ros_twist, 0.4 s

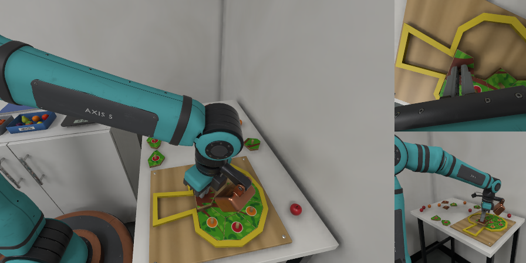R 494 -288 46, -2 20 -98, 99 12 0, 6. Base. Camera 299 -536 483, 48 64 -60, 78 -62 -4

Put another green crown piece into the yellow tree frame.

twist: {linear: {x: 0.001, y: 0.004, z: 0.000}, angular: {x: 0.00, y: 0.00, z: 0.00}}
gripper: {position: 0.000}
cmd_vel: {linear: {x: 0.000, y: 0.000}, angular: {z: 0.000}}
